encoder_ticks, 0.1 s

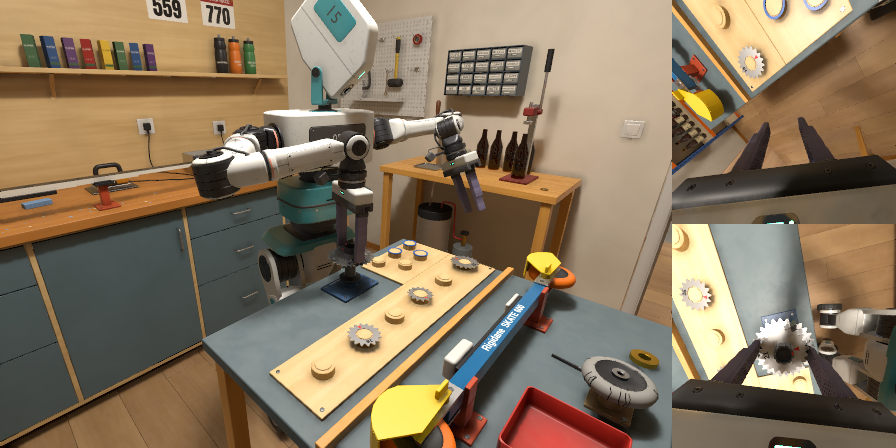R joints 86 38 -80 117 -89 99 -1, 382 -131 101, 0 -1 -100, -98 18 0, 87. L joints 116 80 -109 138 -107 83 -47, 410 331 132, 43 11 -89, -88 28 -39, 52. Torso joints 362. Base. Camera 1025 -619 481, -77 53 -36, 57 82 0
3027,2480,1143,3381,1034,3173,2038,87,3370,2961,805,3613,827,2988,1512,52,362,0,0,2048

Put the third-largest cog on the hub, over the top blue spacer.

3027,2481,1143,3382,1034,3172,2038,102,3370,2961,805,3613,827,2988,1512,56,362,0,0,2048
